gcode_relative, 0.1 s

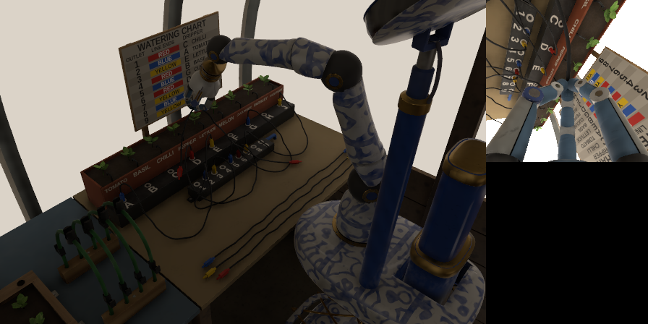R 597 137 339, 50 0 -87, 87 -3 50, 0, tips 0 -7 148, 7 5 149, -4 3 149. Base. Camera -322 887 1037, 55 -57 -62, -73 -68 -1

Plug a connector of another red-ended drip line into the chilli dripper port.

G91 G1 X-8.2 Y4.9 Z-1.3 A-0.2 B1.0 C0.0 S4.5
